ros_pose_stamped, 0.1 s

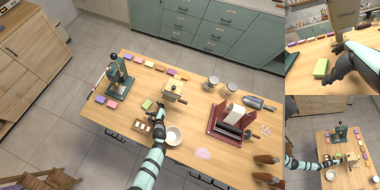R 547 77 933, 31 66 -68, 91 -43 0, 96, tips 15 -8 124, 26 102 125, 5 103 125, -11 40 66, -27 38 59. Base. Camera 255 24 1802, 38 17 -91, 41 -91 0
pose: {position: {x: 0.5474, y: 0.0772, z: 0.9329}, orientation: {x: -0.774, y: -0.491, z: -0.336, w: 0.215}}
gripper: {position: 0.0958}
thumb: {thumb_x: 0.0151, thumb_y: -0.0078, thumb_z: 0.1241}
index: {index_x: 0.0256, index_y: 0.1024, index_z: 0.1254}
middle: {middle_x: 0.0050, middle_y: 0.1035, middle_z: 0.1253}
ring: {ring_x: -0.0113, ring_y: 0.0404, ring_z: 0.0662}
little: {little_x: -0.0271, little_y: 0.0380, little_z: 0.0592}
base: {forward: 0.0000, left: 0.0000, turn_left: 0.000}

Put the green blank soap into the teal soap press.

pose: {position: {x: 0.5574, y: 0.0980, z: 0.9199}, orientation: {x: -0.775, y: -0.492, z: -0.336, w: 0.211}}
gripper: {position: 0.0886}
thumb: {thumb_x: 0.0150, thumb_y: -0.0039, thumb_z: 0.1251}
index: {index_x: 0.0258, index_y: 0.1012, index_z: 0.1259}
middle: {middle_x: 0.0050, middle_y: 0.1016, middle_z: 0.1253}
ring: {ring_x: -0.0114, ring_y: 0.0404, ring_z: 0.0662}
little: {little_x: -0.0268, little_y: 0.0378, little_z: 0.0597}
